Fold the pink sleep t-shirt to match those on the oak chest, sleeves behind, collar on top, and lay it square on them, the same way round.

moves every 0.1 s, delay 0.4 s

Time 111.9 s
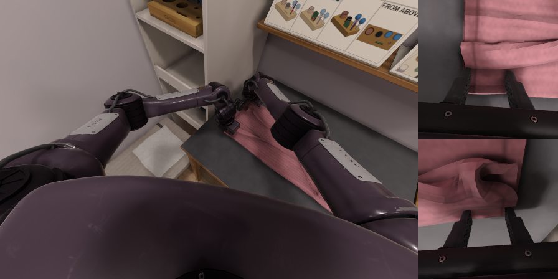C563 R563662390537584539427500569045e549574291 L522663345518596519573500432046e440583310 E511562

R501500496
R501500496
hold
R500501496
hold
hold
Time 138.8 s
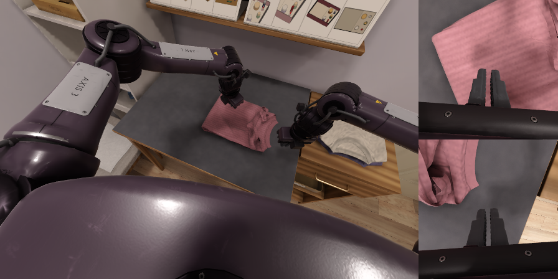C563 R575639313508599515600493494006e620555252 L523639368516593534560518422006e448546319 E511562

R492498509500495500500 L483499499500495500500 B502510477
R492499509500495500500 L484500500500495500500 B502510477
R491499509500495500500 L484500499500496500500 B501511476
R491500508500496500500 L483500498500496500500 B501511476
R491499507500495500500 L482498498500495500500 B502511475
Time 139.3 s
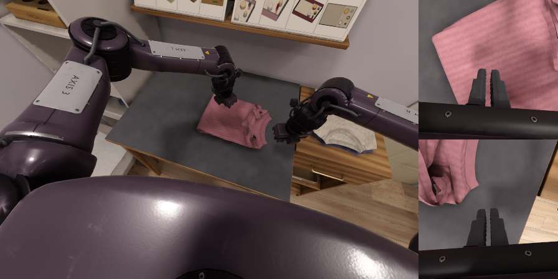C563 R571639319506598516600493503006e617556257 L515639369513593535567518428006e442545320 E511562

R491499508500495500500 L483498498500495500500 B502511475
R491499509500495500500 L484500498500495500500e494498500 B501511475
R490499508500495500500 L483500497500495500500 B501511476
R491499507501495500500 L483499496500495500500 B502511476
R490499507501495500500 L483499496500495500500 B502511475
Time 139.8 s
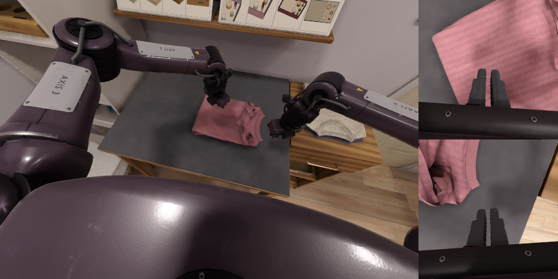C563 R567639324504599517599493513006e615556262 L507639369510593536573518434006e436545319 E511562

R490499508500495500500 L483499497500495500500 B501511475
R490499507500495500500 L483499496500495500500 B501511475
R490499506500495500500 L484499495500495500500 B502511475
R490499507500495500500 L484499495500495500500 B502511475
R490500508500495500500 L484500495500495500500 B502511475
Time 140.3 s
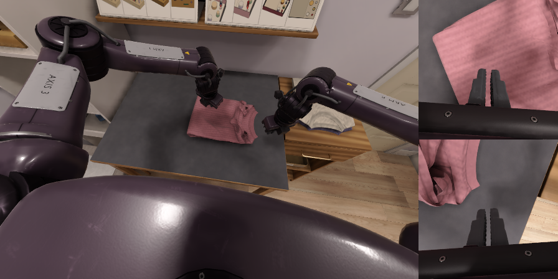C563 R562639328503598517597494522006e611557266 L498639367506593537579518442006e429544318 E511562

R490500506500495500500 L483500495500495500500 B501511475
R490499505500495500500 L484499495500495500500 B501512475
R489498505501495500500 L485499493500495500500e493499498 B501512475
R489499506501495500500e491497510 L484499493500495500500e493497499 B502511475
R489500506500495500500 L484500494500495500500 B502510476
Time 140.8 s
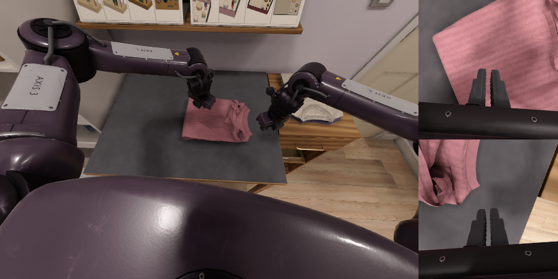C563 R557639333501599517595494532006e608557270 L489639365503593538584518449006e423544317 E511562

R490499506500495500500 L485500494500495500500 B502511476
R490499505500495500500 L486500493500495500500 B501511476
R490499505500496500500 L485499493500495500500 B501511476
R489499504500496500500 L486498492500495500500 B502510476
R489499504500495500500 L486499492500495500500 B502510477
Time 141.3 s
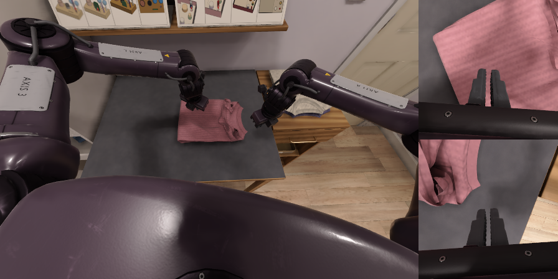C563 R552639336499598517592494540006e605556275 L481639363500593538589518457006e418543314 E511562

R490500504501495500500 L487500493500495501500 B501510477
R491500504501496500500 L487500492500496501500 B501511477
R490499502500496500500 L488499491500496500500 B501510477
R489499502500495500500 L487499492500495500500 B501510478
R490499503500495500500 L488499492500496500500 B502510479
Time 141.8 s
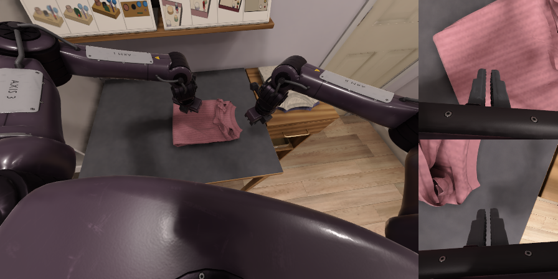C563 R545639340498599517587494549006e600556278 L473640359496593537593518467006e412544313 E511562

R491499503500496500500 L489499492500496500500 B502510479
R490499503500496500500 L488499492500496500500 B501509479
R491500502500496500500 L489499492500496500500e494498496 B501509479
R491499501500496500500 L490499491500496500500e496496497 B501509480
R491499502501496500500 L490499491500496500500e496499498 B501509481
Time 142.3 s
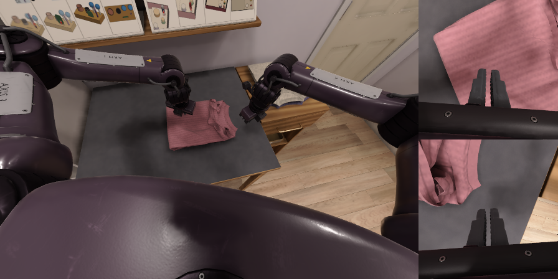C563 R540639342496598517583493556006e596556282 L466640355492593537595518474006e407544310 E511562

R491499502501496500500 L490499492500496500500 B501508481
R492499501500497500500 L491499492500496500500 B501508481
R492500501500497500500 L492500492500496500500 B501508482
R492499501500496500500 L492499492500496500500 B501508483
R492499501500496500500 L491499492500497501500 B501507483
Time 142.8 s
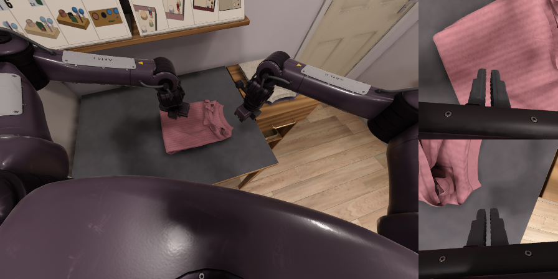C563 R535639344495598517578493562006e592556284 L460639351490593536597518482006e402543307 E511562

R493499501500497500500 L492499492500497501500 B501507484
R493499500500497501500 L493499492500497500500 B501507485
R493499500500497501500 L494499492500497500500 B501507485
R493499500500497500500 L494499492500497500500 B501507485
R494499500501497500500 L494499493500497500500 B501506486
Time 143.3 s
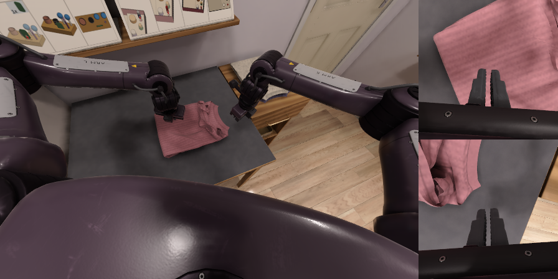C563 R530639345495599516573493567006e588556286 L455640347487593535598518488006e399544305 E511562

R495499500501498500500 L494499493500497500500 B501506487
R495500499500498500500 L495499493500498500500 B501506488
R495500499500497500500 L495499494500498500500 B501505488
R495499500500497500500 L495499494500497500500 B501505489
R496499500500498500500 L497499494 B500505490
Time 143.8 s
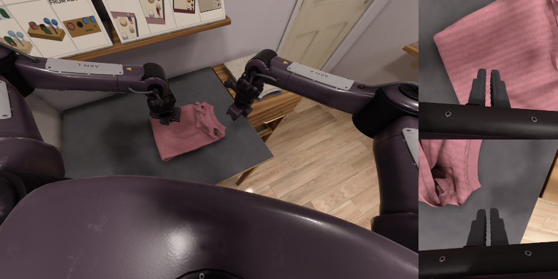C563 R526639346493598516570493571006e586556288 L451640344485593534598518494006e397544303 E511562

R496499499 L497499494500498500500 B500504490
R496499498500498500500 L496499494 B500504491
R497499499 L497499495500498501500 B501504492
R497499500500499500500 L497500496 B501503492
R497499500500499500500 L498500496500499500500 B500503493
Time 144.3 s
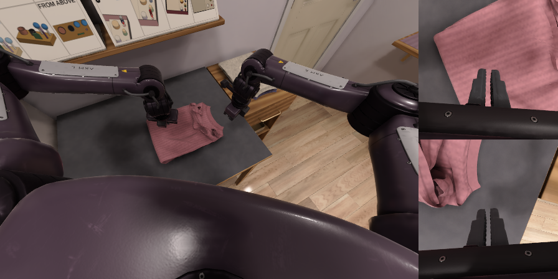C563 R523639346493598516567493574006e584556289 L448640341484593534598518498006e395544301 E511562

R499499499500499500500 L498499496500499500500 B500503494
R498499498501499500500 L498498496 B500502495
R498499498 L499498496500499500500 B500502496
R499500498500499501500 L500499497 B500502496
L499499498 B501501497
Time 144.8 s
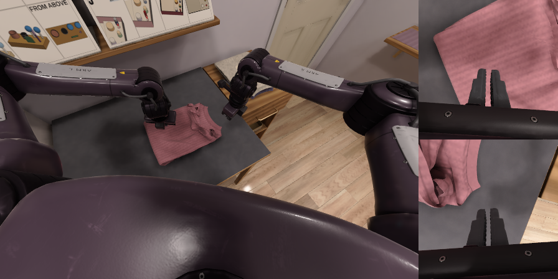C563 R521639347492599515565493576006e582556289 L446640339483593533598518501006e393545300 E511562

R500499500500499500500 L499500498500499500500 B501501498
hold
hold
R500499498
hold
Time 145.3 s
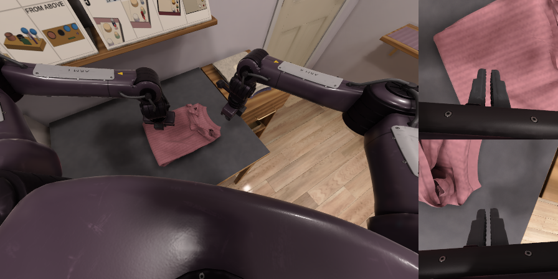C563 R520639347491598516563493577006e582556290 L445640338482593533598518502006e393545299 E511562

hold
hold
R490500491500503500500 L495499505
R479500483499506500500 L489499512499499499500
R475501481499507501500e485497506 L487498514
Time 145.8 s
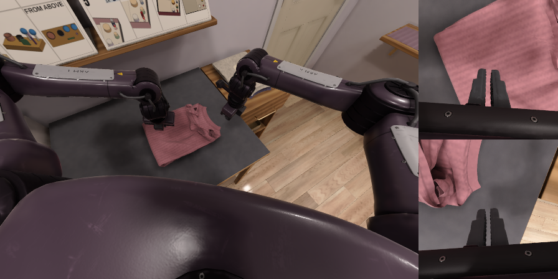C563 R520639347492598516563493577006e581556290 L445640338482593533598518503006e393545299 E511562

R475503482499507501500e484495506 L487498514
R477503484499507501500 L489499513499500499500
R478503485498507501500 L490499513
R478504487498507500500e480499505 L491498512500499499500
R477504488499507500500e477495506 L491498512500499499500
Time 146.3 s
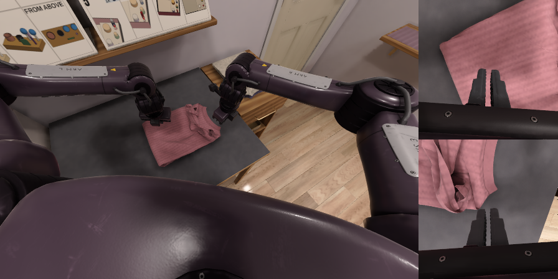C563 R511640341492599515569494572006e578556291 L441640343483593531599517503006e390545297 E511562

R477504489499506501500e480498504 L491499510
R478505490499506501500e479504503 L492499509499499499500
R478506492499506500500 L494499508
R475506494499505500500 L495499507499500500500
R472507497499505500500 L496499506499500500500
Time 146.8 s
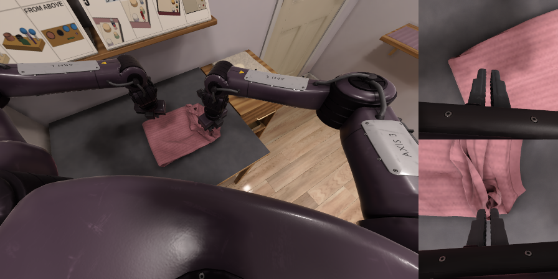C563 R498642334493599513578497562006e568556294 L435639351484594530599515504006e388545294 E511562

R472509500499505500500 L498499504499499499500
R475510502499505500500 L499499502
R479510502499505501500 L499499502500499499500
R485510502499504501500 L500499502
R492511502499503500500 L501499501500499500500
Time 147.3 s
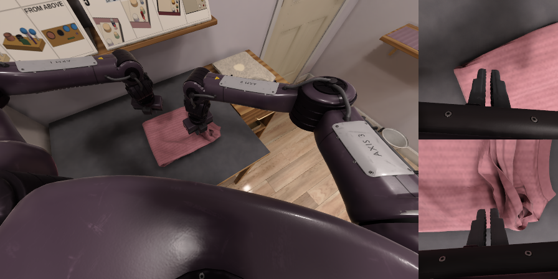C563 R483646331495599511585498553006e554559295 L432639355485595528599514505006e388545294 E511562

R498515501500502500500 L502500501499498500500
R501517501 L501500501499498499500
R503514501 L501499501
R505509501 L501499501500499499500
R508505500500500500497 L502500501
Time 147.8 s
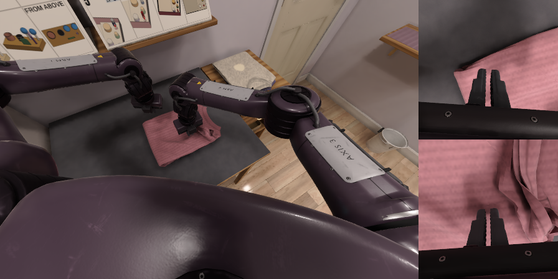C563 R475654334495599509589500546006e540564293 L432640357486595526599513507006e389545295 E511562

R512501500 L502500501500499500500
R516499501 L503500501500498500500
R519499502500500500508 L503500501
R521500502 L503500501500499499500
R522500502 L503500501499499499500
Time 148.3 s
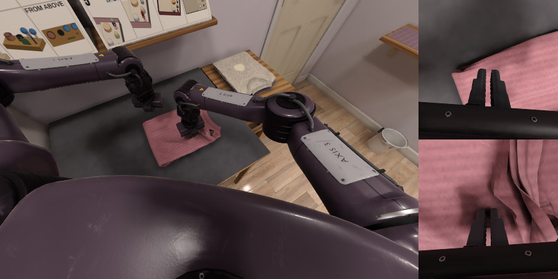C563 R478659335495599509589500546006e542566293 L432640358487596525599511509006e390545296 E511562

R522499502 L503501500499498499500
R521499502 L503501500
R519500501 L503501500500499500500
R517501500 L504501500500499499500
R517501500 L504501500500498499500
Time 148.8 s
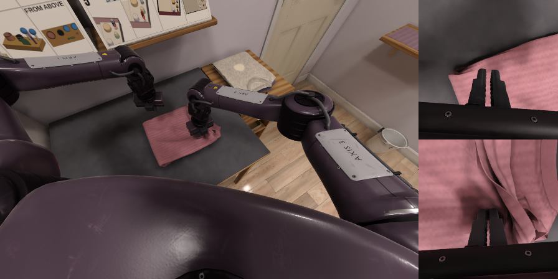C563 R488659336495599509589500546004e550566294 L433641359487596524599510511006e391545297 E511562

R516501500 L505501500499497499500
R516501500 L508501500499496499500
R516500500 L511501500500494498500
R517500500 L515502499500493498500e512500511
R518500501 L519503498499493498500
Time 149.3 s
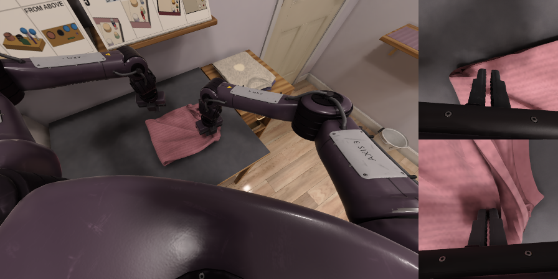C563 R498660337495599509589500546003e560566293 L435642360488597523598508515006e393546299 E511562

R518500502 L522504499499493498500
R518499502 L523505498499493498500
R516499501 L525505498500494498500
R512498499 L524506498499493498500
R509495497 L523506498499493497500
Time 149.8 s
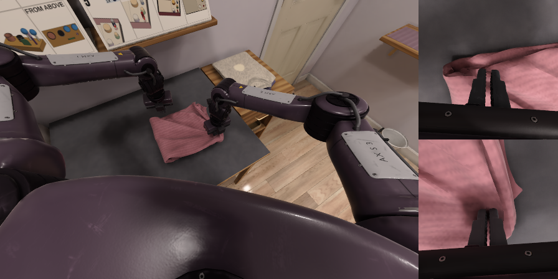C563 R507661338495599509589500547003e567566292 L443645360489597520596505528006e398547304 E511562

R508491497 L522507498500493497500
R506486496e506488501 L518507498500493498500
R505483495e506485502 L516507498499494498500e512519504
R505483495e507489500 L512510498499496499500e508522502
R504484495e506492500 L507514498500498499500e508518501
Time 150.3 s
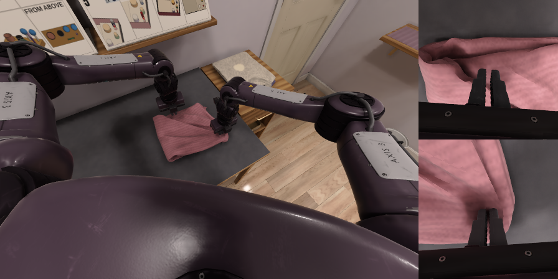C563 R512659338495599509589500546004e572565291 L455648360491598517592502539006e405550308 E511562

R503487495 L506515498e507510502
R502491496 L505515498e509509503
R502495497 L506511500
R502497498 L507507502500500500497
R501497498 L509503504
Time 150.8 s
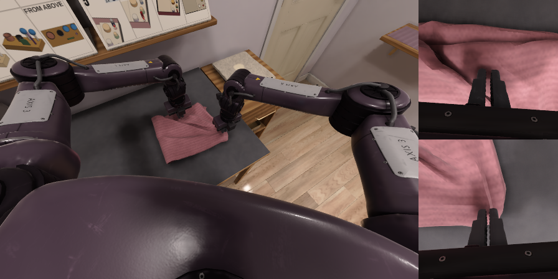C563 R515650336495599509589500546004e577558291 L461655359492599515589500546006e410559310 E511562

R501497497 L510500507
R502497497 L511499510
L512500512501500500507
R501498498 L513500514
R501497498 L513499514
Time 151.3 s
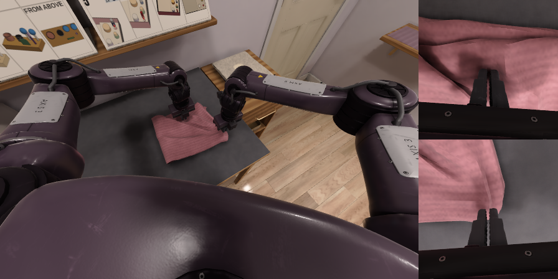C563 R515648335495599509589500546004e578558291 L465659362492599515589500546000e415561312 E511562

R501497498 L512499513
R501498497 L511499513
R501498497 L511500513
R501498498 L510500512
R501498499 L510500511
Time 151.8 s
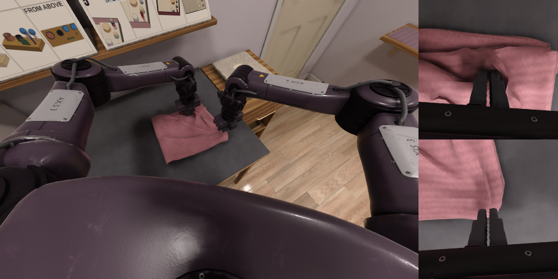C563 R515647335495599509589500546004e578557291 L471659369492598516589500546004e423562314 E511562

R501498498 L510500512
R501498498 L510500511
R501498498 L509500510
L510500510
R501498498 L511499510
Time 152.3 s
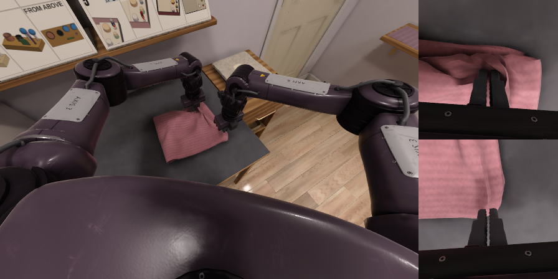C563 R516647334495599509589500546004e579557291 L477660377492598515589500546004e435563316 E511562

L511499511
L511499510
L509499507
R500498498 L506498505
L503496502
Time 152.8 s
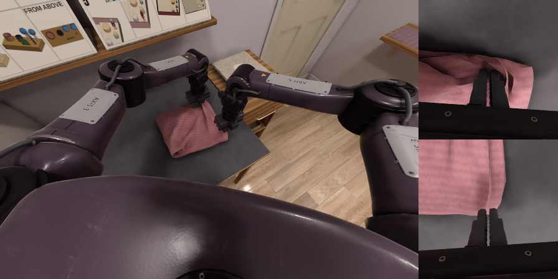C563 R516646334495599509589500546004e579557291 L483660384492598515589500546004e448565316 E511562

L501494499
L499491498
R500499499 L499487498
L500484498
L500482497
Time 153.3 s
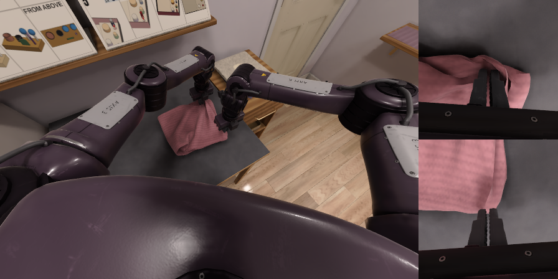C563 R516646334495599509589500546004e579556291 L486659387492598516589500546004e459565315 E511562

L499480497
L499481497
L499487497
hold
hold
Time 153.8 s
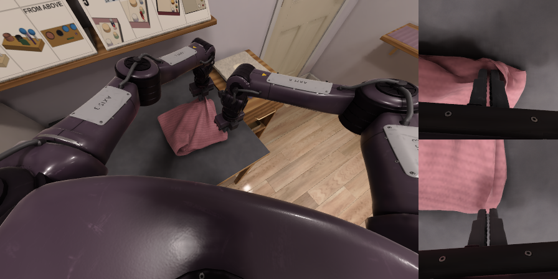C563 R516646334495599509589500546004e579556290 L486652388492598516589500546004e455562316 E511562

hold
hold
L500499496
R501499498 L500499495
hold
R501499499
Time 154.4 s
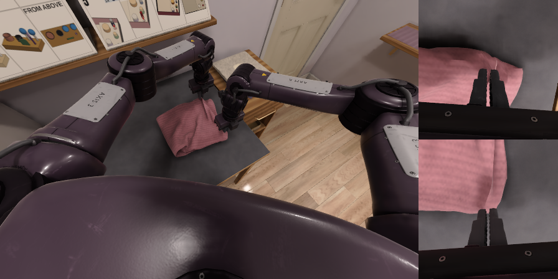C563 R516646334495599509589500546004e579556290 L486648388492598516589500546004e453559317 E511562

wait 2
R499501499500500500505 L500500497500500500504
R497502499500500500511 L500501497500500500505
R495504498 L499503497
R493506498500500500518 L499505497500500501508
R493507498 L499506497
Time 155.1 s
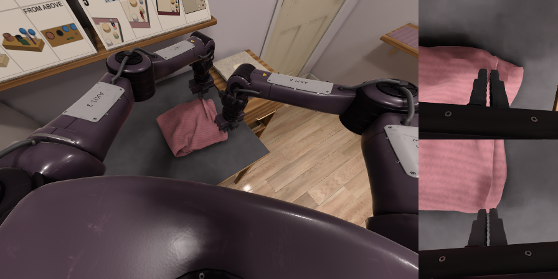C563 R516646334495599509589500546004e580556290 L486648387492598516589500546004e452559317 E511562

R494508498500500500513 L499505498500499500505
R494508498 L498505498
R494508498501500501505 L498505497500500500509
R495508498 L497506496
R496509498500500500504 L498506496500500500510
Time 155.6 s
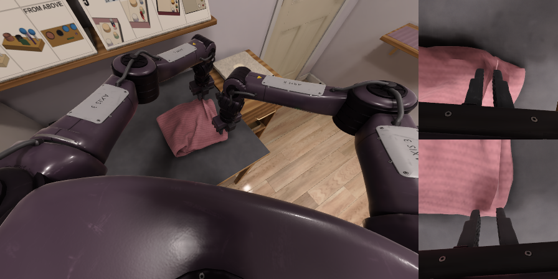C563 R513649334496599509589500546028e576559291 L486651387491598515589500546017e456561316 E511562

R496509498 L498505496
R497508498 L498504496500500500504
R498506499 L498503497
R499504498 L499502497
R500502498 L499500496
